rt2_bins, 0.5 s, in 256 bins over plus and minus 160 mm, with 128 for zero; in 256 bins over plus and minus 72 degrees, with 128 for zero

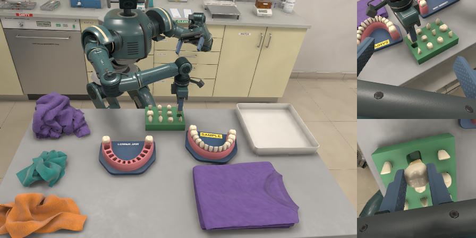R 491 -115 95, 1 1 -100, 71 -70 0, 29. L 372 73 275, 36 -82 -44, -90 -18 -39, 110. Base. Camera 1112 -986 870, -45 64 -62, 77 63 8

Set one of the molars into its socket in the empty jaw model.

0 143 52 162 128 128 175 254 128 128 128 128 128 128 0 128 128 128
